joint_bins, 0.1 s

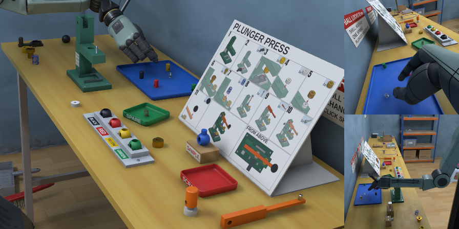R joints 30 12 79 -53 -69 134, 512 -443 74, 49 -52 -70, -73 -68 0, 8, tips 19 37 148, 21 75 150, 8 53 90, -13 48 80. Torso joints 732. Camera -740 -1565 623, 71 58 -40, 65 -75 6

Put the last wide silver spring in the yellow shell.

127 129 126 127 128 128 17 128 128 128 128 128 128 128 128 128 128 128 128 128
